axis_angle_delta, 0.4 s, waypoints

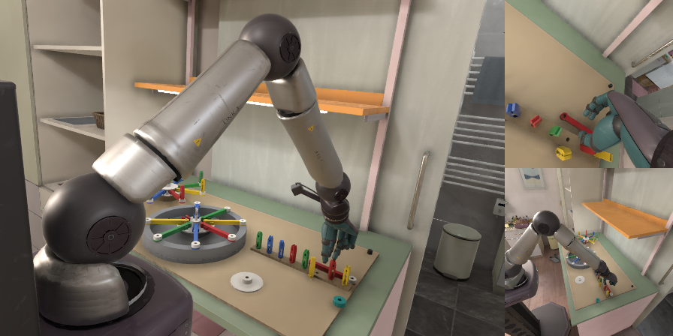R 610 -177 54, -12 2 -99, 98 -16 -12, 28, tips 15 25 124, 24 68 125, 7 68 126, -10 41 66, -21 39 59. Base. Camera -179 -339 483, 86 45 -26, 48 -87 8

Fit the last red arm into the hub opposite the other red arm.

position: 0.0 -0.4 -1.2; rotation: 0.18 -0.95 0.24 0.2; gripper: 2.9; thumb: 0.0 0.0 0.0; index: 0.0 0.1 0.0; middle: 0.0 0.1 0.0; little: 0.0 0.0 0.0
base: 0.0 0.0 0.0
